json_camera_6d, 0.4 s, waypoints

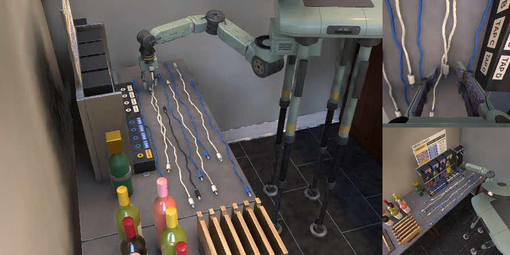R -206 -222 2034, 1 75 66, -95 21 -23, 39. Base. Camera 1924, -3 -78 -62
{"arm": {"position": [-0.206, -0.222, 2.034], "rotation": [0.310, 0.623, -0.718, -0.951, 0.209, -0.229], "gripper": 0.039}, "base": [0.000, 0.000, 0.000]}

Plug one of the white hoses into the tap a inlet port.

{"arm": {"position": [-0.204, -0.200, 2.051], "rotation": [0.309, 0.622, -0.719, -0.951, 0.208, -0.229], "gripper": 0.021}, "base": [0.000, 0.000, 0.000]}
